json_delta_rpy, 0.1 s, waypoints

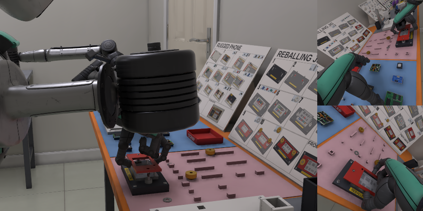R 435 23 31, -1 -6 -100, 100 -1 -1, 31, tips 16 16 110, 16 77 109, 6 45 62, -10 43 56, -22 42 51. L 478 321 89, 0 -30 -96, -63 75 -23, 96, tips 15 12 123, 21 -106 124, 4 -106 125, -13 -107 122, -28 -104 102. Base. Camera 276 -734 335, 24 95 -21, 97 -25 0

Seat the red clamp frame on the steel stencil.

{"right": {"position": {"x": 0.2, "y": -0.3, "z": -6.0}, "rotation": {"roll": 1.3, "pitch": -0.1, "yaw": 0.4}, "grip": 0.16, "thumb": {"thumb_x": 0.1, "thumb_y": 9.0, "thumb_z": -1.6}, "index": {"index_x": 0.9, "index_y": -8.6, "index_z": -2.3}, "middle": {"middle_x": 0.0, "middle_y": -0.8, "middle_z": 0.5}, "ring": {"ring_x": -0.1, "ring_y": -0.4, "ring_z": 0.1}, "little": {"little_x": 0.6, "little_y": -0.4, "little_z": 0.3}}, "left": {"position": {"x": 0.4, "y": 0.2, "z": 0.0}, "rotation": {"roll": -0.1, "pitch": -0.3, "yaw": 0.6}}, "base": {"forward": 0.5, "left": 0.0, "turn_left": 0.0}}
